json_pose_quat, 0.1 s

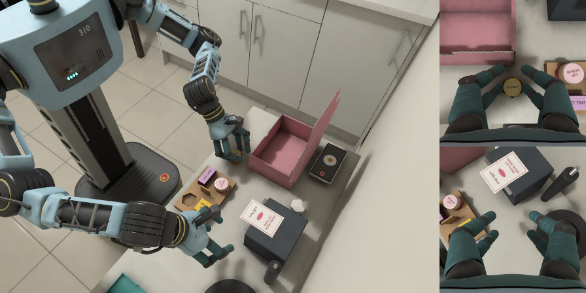R 674 -151 102, 34 46 -82, 82 -57 1, 52, tips 19 -34 131, 19 34 131, -19 34 131, -19 -34 131. L 568 109 44, 60 -1 -80, -2 -100 0, 24, tips 19 21 131, 19 -20 131, -19 -23 131, -19 23 131. Base. Camera 824 -335 755, -36 49 -80, 82 57 -2
{"right": {"position": [0.674, -0.151, 0.102], "rotation": [0.134, -0.846, -0.441, -0.268], "gripper": 0.052, "thumb": [0.019, -0.034, 0.131], "index": [0.019, 0.034, 0.131], "middle": [-0.019, 0.034, 0.131], "ring": [-0.019, -0.034, 0.131]}, "left": {"position": [0.568, 0.109, 0.044], "rotation": [0.002, 0.949, -0.010, 0.314], "gripper": 0.024, "thumb": [0.019, 0.021, 0.131], "index": [0.019, -0.020, 0.131], "middle": [-0.019, -0.023, 0.131], "ring": [-0.019, 0.023, 0.131]}, "base": [0.000, 0.000, 0.000]}

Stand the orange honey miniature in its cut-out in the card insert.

{"right": {"ring": [-0.019, -0.033, 0.131]}, "left": {"gripper": 0.008, "thumb": [0.019, 0.014, 0.128], "index": [0.019, -0.010, 0.127], "middle": [-0.019, -0.010, 0.127], "ring": [-0.019, 0.010, 0.127]}}
